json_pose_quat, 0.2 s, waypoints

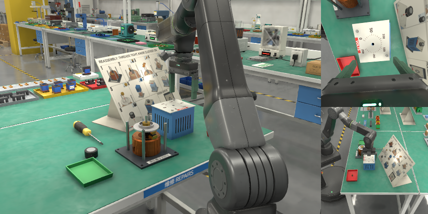R 295 -544 147, -1 1 -100, 81 -58 -2, 110. Base. Camera 86 553 469, 25 -91 -32, -96 -26 1
{"arm": {"position": [0.295, -0.544, 0.147], "rotation": [0.008, -0.890, -0.456, 0.000], "gripper": 0.110}, "base": [0.000, 0.000, 0.000]}

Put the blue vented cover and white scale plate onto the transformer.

{"arm": {"position": [0.295, -0.544, 0.138], "rotation": [0.009, -0.888, -0.460, 0.005]}}
